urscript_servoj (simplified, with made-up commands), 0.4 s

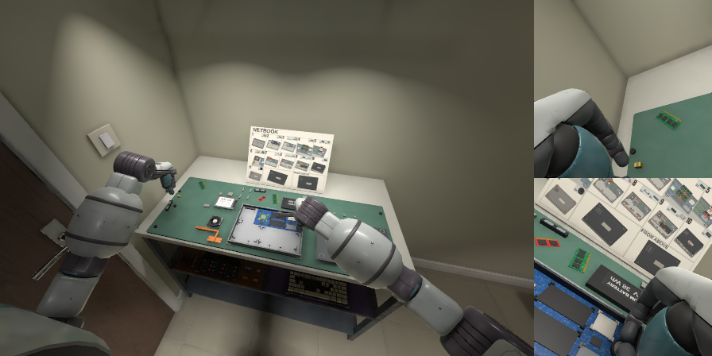R joints 47 27 -60 104 11 -78 61, 659 -2 31, 5 2 -100, 100 2 5, 0, tips 24 46 133, 27 71 135, 9 54 92. L joints 17 37 12 109 22 -81 24, 624 550 149, 6 3 -100, -90 -42 -7, 5, tips 21 -40 153, 24 -77 155, 9 -54 93. Torso joints 554. Base. Head 13 41. Camera 130 19 722, 74 17 -65, 22 -98 0
right: servoj([0.8232, 0.4711, -1.0555, 1.8126, 0.1960, -1.3536, 1.0661])
right: rq_move(255)
right: set_thumb([0.024, 0.046, 0.133])
right: set_index([0.027, 0.071, 0.135])
right: set_middle([0.009, 0.054, 0.092])
left: servoj([0.2944, 0.6525, 0.2038, 1.8951, 0.3816, -1.4186, 0.4251])
left: rq_move(244)
left: set_thumb([0.021, -0.040, 0.153])
left: set_index([0.024, -0.077, 0.155])
left: set_middle([0.009, -0.054, 0.093])
set_torso([0.554])
set_base([0.000, 0.000, 0.0000])
set_head([0.2237, 0.7140])

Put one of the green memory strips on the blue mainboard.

right: servoj([0.8317, 0.4728, -1.0451, 1.8328, 0.2080, -1.3778, 1.0590])
right: set_thumb([0.024, 0.047, 0.133])
right: set_middle([0.009, 0.055, 0.093])
left: rq_move(243)
left: set_index([0.023, -0.077, 0.155])
left: set_middle([0.008, -0.054, 0.093])
set_head([0.2226, 0.7143])
